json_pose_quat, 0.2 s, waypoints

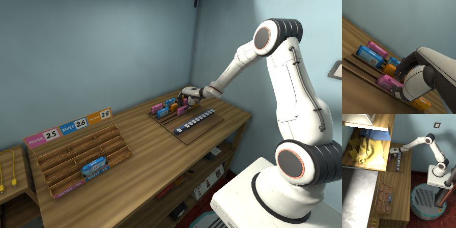R 753 -153 896, 31 4 -95, 94 13 32, 31, tips 21 40 177, 34 92 178, 9 93 178, -14 57 94, -31 55 85. Base. Camera 56 459 1493, 65 -48 -59, -57 -82 4
{"arm": {"position": [0.753, -0.153, 0.896], "rotation": [0.108, 0.649, 0.744, 0.118], "gripper": 0.031, "thumb": [0.021, 0.040, 0.177], "index": [0.034, 0.092, 0.178], "middle": [0.009, 0.093, 0.178], "ring": [-0.014, 0.057, 0.094], "little": [-0.031, 0.055, 0.085]}, "base": [0.000, 0.000, 0.000]}

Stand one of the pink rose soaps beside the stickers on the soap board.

{"arm": {"position": [0.752, -0.153, 0.880], "rotation": [0.102, 0.651, 0.744, 0.109], "gripper": 0.022, "thumb": [0.021, 0.045, 0.177], "index": [0.034, 0.085, 0.178], "middle": [0.009, 0.088, 0.178], "little": [-0.030, 0.055, 0.085]}}
